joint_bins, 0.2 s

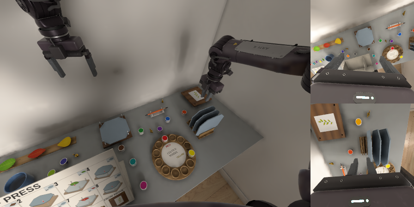R joints 112 35 -128 68 -73 26 11, 596 -314 244, 0 0 -100, -93 -36 0, 26. L joints 145 24 -142 77 -83 52 123, 540 264 460, 0 0 -100, 0 -100 0, 110. Torso joints 801. Base. Camera 137 -4 711, 67 -4 -74, -6 -100 0

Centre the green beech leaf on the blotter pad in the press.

123 146 130 151 137 112 135 60 128 128 128 128 128 128 128 255 128 128 128 128
